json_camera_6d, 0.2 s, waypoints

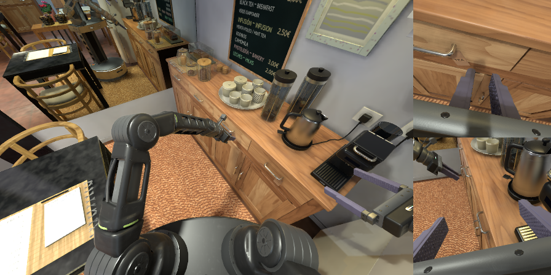R 427 139 459, -29 -31 91, 89 -44 13, 110. L 147 -4 882, 58 16 80, 55 64 -53, 24. Camera 1511, 0 -64 -77
{"right": {"position": [0.427, 0.139, 0.459], "rotation": [-0.361, -0.841, -0.402, 0.887, -0.443, 0.132], "gripper": 0.110}, "left": {"position": [0.147, -0.004, 0.882], "rotation": [0.602, -0.746, -0.284, 0.548, 0.645, -0.532], "gripper": 0.024}}

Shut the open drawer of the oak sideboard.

{"done": true}
